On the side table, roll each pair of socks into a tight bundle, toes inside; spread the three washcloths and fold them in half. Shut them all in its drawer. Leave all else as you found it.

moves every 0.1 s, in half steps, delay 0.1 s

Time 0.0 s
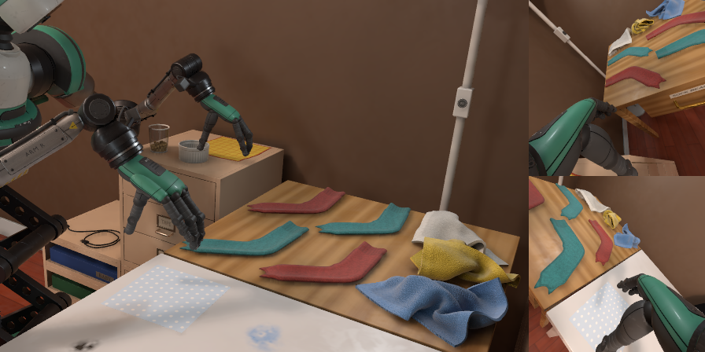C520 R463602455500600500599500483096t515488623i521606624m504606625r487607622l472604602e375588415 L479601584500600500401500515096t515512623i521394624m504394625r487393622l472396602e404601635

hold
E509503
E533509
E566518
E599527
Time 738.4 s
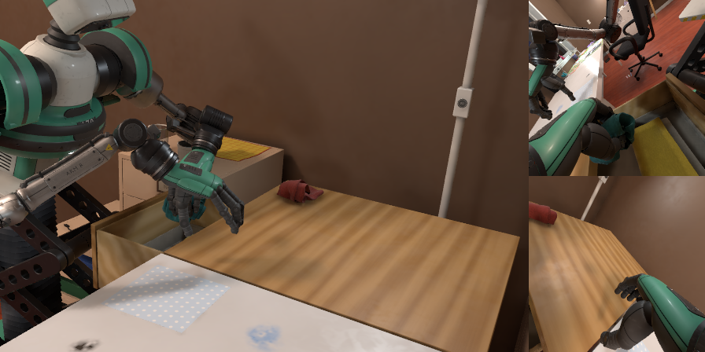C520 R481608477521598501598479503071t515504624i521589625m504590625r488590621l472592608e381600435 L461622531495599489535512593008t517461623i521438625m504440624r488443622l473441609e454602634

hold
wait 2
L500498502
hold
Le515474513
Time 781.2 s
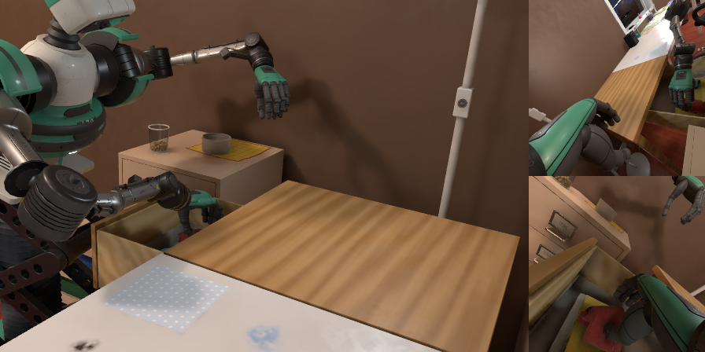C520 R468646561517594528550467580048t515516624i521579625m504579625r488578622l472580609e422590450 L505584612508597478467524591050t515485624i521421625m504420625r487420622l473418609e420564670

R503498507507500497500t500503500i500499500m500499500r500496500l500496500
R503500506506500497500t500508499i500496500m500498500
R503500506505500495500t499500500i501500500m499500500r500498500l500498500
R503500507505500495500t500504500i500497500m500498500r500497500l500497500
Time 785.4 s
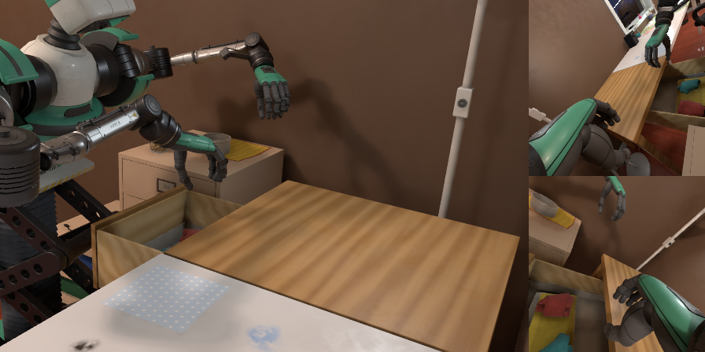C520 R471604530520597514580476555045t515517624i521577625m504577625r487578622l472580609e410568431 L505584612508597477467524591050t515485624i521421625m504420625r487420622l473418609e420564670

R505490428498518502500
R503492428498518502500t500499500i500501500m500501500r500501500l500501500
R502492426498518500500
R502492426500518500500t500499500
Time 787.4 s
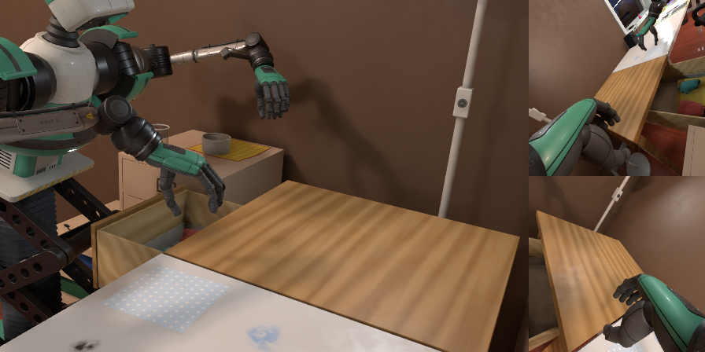C520 R473600481520598504596479517049t515515624i521579625m504579625r487580622l472582609e374558421 L505584612508597478467524591050t515485624i521421625m504420625r487420622l473418609e419562670

R500500500e497474505 L500500500e494466503
Re497476505 Le494464503
Re497472507 Le494460503
Re497468507 L500502500e494456503
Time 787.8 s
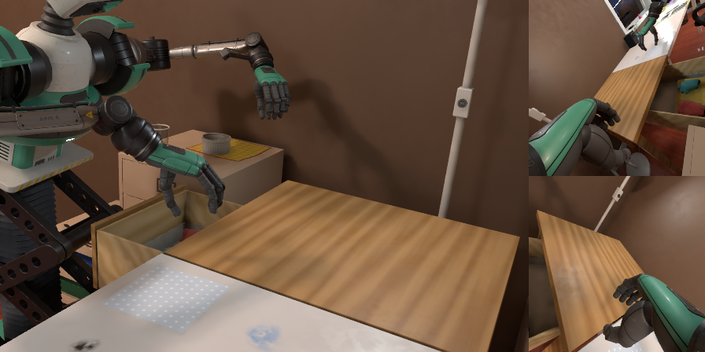C520 R473600480520598504596479517049t515515624i521579625m504579625r487580622l472582609e373552422 L505584612508597477467524591050t515485624i521421625m504420625r487420622l473418609e418555671

R498502500e500466508 Le496454503
Re500466508 Le496452503
Re500466508 Le498450502
Re501468508 L498502500e500450502
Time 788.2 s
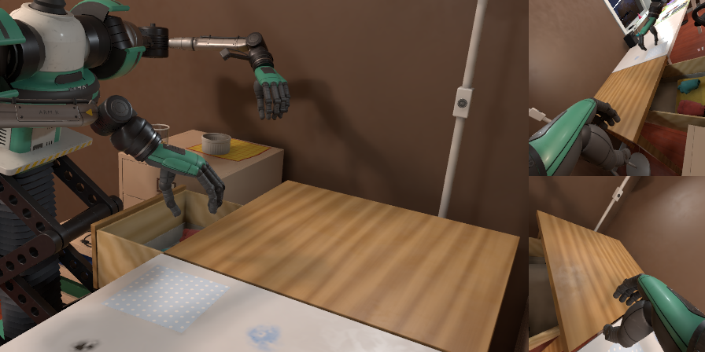C520 R473600481520598504596479517049t515515624i521579625m504579625r487580622l472582609e373545423 L505584612508597477467524591050t515485624i521421625m504420625r487420622l473418609e417544672

Re501472508 Le500454502
Re501474508 Le502458502
Re501474508 L500498500e504456501
R498500500e501474508 Le504458499
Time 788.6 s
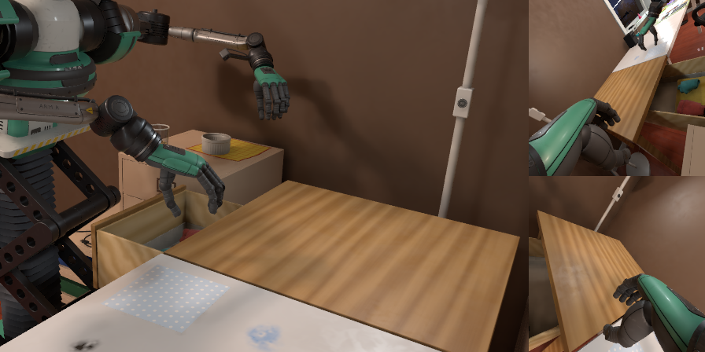C520 R473600480520598504596479517049t515515624i521579625m504579625r487580622l472582609e373539425 L505584612508597477467524591050t515485624i521421625m504420625r487420622l473418609e418534672

Re502474510 Le506458499
Re502472510 Le508450499
R500498502e504472509 L498498500e510448498
Re504474509 Le510452498
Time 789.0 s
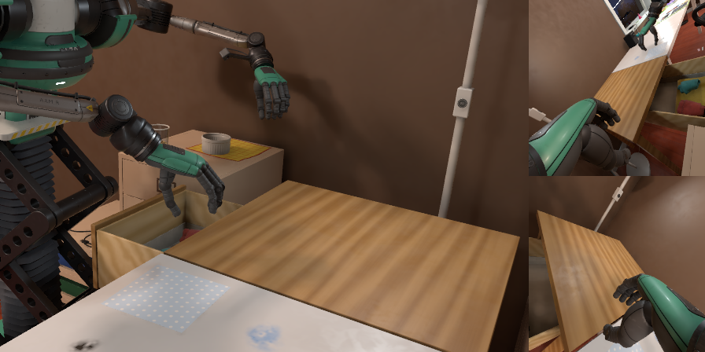C520 R473600481520598504596479517049t515515624i521579625m504579625r487580622l472582609e373534426 L505584612508597477467524591050t515485624i521421625m504420625r487420622l473418609e419527672

Re502476510 L500498500502500500500e511452496
Re502474510 Le515448495
R498498500e502478510 Le513456496
Re501484506 L498500502e509468496
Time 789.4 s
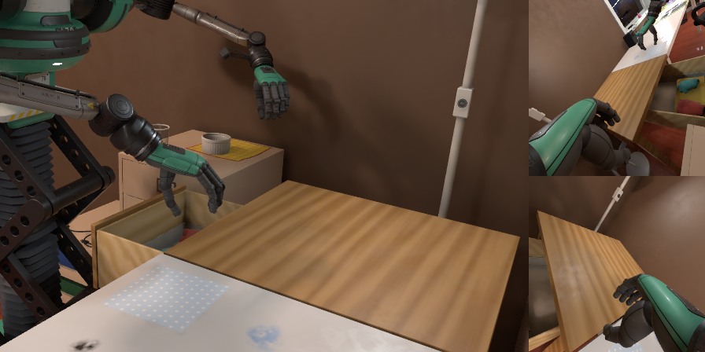C520 R473599481520598504596479516049t515515624i521579625m504579625r487580622l472582609e374529429 L505584612508597478467524591050t515485624i521421625m504420625r487420622l473418609e422516671

Re501490504 Le508478497
hold
Re500494502 Le504490499
hold
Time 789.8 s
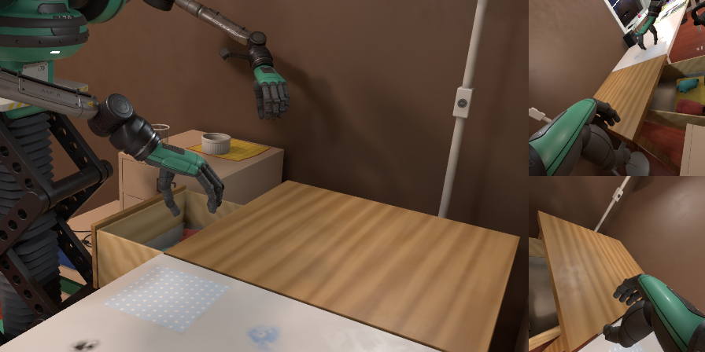C520 R473600481520598504596479516049t515515624i521579625m504579625r487580622l472582609e375526430 L505584613508597478467524591050t515485624i521421625m504420625r487420622l473418609e424510670

hold
R500498500
hold
R500496500
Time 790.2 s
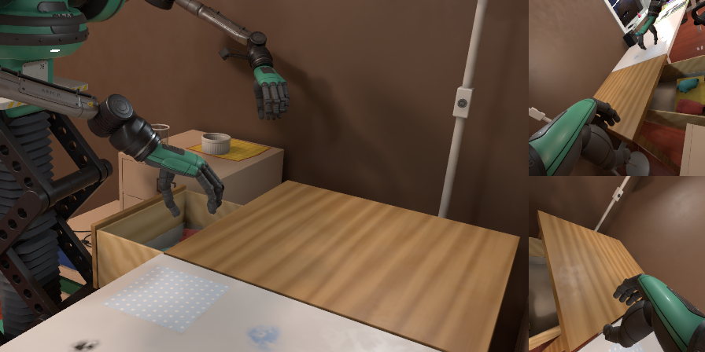C520 R473600481520598504596479516049t515515624i521579625m504579625r487580622l472582609e375526430 L505584613508597478467524591050t515485624i521421625m504420625r487420622l473418609e424510670

hold
E512500
E537501
E571502
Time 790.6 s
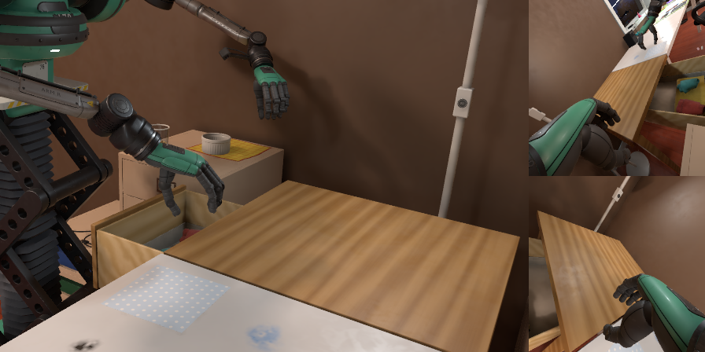C520 R473599481520598504596479516049t515515624i521579625m504579625r487580622l472582609e375526430 L505584613508597478467524591050t515485624i521421625m504420625r487420622l473418609e424510670

E604503
E628504
E638504
E635504
